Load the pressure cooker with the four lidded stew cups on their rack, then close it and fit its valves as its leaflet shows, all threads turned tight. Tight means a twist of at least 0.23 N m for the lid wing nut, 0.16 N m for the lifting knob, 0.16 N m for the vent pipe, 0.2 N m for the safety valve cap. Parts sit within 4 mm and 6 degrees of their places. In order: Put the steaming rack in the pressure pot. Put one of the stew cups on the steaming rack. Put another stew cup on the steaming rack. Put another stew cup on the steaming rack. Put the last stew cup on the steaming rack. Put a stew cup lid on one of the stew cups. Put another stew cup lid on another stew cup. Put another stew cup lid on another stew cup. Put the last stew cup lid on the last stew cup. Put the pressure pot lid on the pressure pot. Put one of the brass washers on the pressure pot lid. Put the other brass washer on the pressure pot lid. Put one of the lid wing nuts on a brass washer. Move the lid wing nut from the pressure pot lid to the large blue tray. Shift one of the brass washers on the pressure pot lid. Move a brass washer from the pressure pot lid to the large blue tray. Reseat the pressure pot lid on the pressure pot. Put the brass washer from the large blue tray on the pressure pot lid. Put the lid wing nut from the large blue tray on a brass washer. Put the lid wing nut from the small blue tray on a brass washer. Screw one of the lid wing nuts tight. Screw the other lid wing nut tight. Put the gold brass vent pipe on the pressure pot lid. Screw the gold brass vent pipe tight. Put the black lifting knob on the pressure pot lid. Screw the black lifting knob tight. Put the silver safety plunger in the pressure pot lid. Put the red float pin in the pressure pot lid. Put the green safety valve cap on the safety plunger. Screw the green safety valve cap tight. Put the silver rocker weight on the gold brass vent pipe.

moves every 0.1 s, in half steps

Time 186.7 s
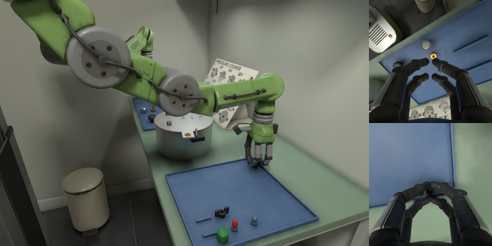C524 R561606410500600501486499599000t518493645i518508646m482507646r482492646e494534372 L452578544500600500518500598005t519510647i518489647m482489647r482511646e419535476

R500468496
R498472496
R497478497
R498486496
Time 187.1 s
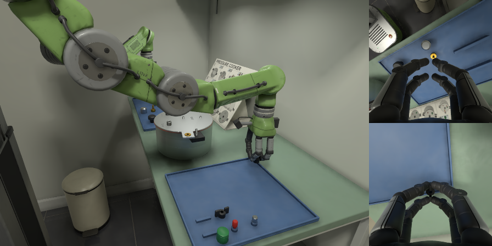C524 R561601410500600501486499599000t518493645i518508646m482507646r482492646e493534371 L452578544500600500518500598005t519510647i518489647m482489647r482511646e419535476

hold
hold
hold
R489488509498502501500
R476474525497504499500
